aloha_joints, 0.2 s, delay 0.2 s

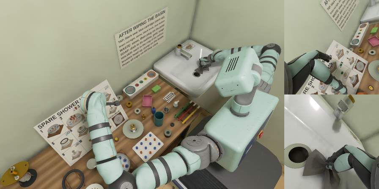R joints 29 97 -42 105 67 -39 62, 493 -479 2, 0 0 -100, 99 -16 0, 0, tips 13 33 104, 20 41 105, 5 42 105. L joints 73 98 -33 98 129 -90 32, 519 382 314, 0 0 -100, -94 34 0, 81, tips 13 10 103, 18 -89 104, 3 -90 105. Torso joints 167. Base. Camera 67 517 968, 46 -39 -80, -68 -73 -4
[1.272, 1.718, -0.571, 1.719, 2.258, -1.563, 0.563, 1.00, 0.013, 0.010, 0.103, 0.018, -0.089, 0.104, 0.003, -0.090, 0.105, 0.503, 1.687, -0.734, 1.831, 1.165, -0.673, 1.091, 0.00, 0.013, 0.033, 0.104, 0.020, 0.041, 0.105, 0.005, 0.042, 0.105, 0.167, 0.000, 0.000, 0.000]

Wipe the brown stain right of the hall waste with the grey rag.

[1.273, 1.721, -0.570, 1.721, 2.259, -1.563, 0.563, 1.00, 0.013, 0.010, 0.103, 0.018, -0.089, 0.104, 0.003, -0.090, 0.105, 0.425, 1.758, -0.728, 1.868, 1.108, -0.583, 1.131, 0.00, 0.023, 0.082, 0.062, 0.010, 0.014, 0.087, 0.002, 0.017, 0.085, 0.167, 0.000, 0.000, 0.001]
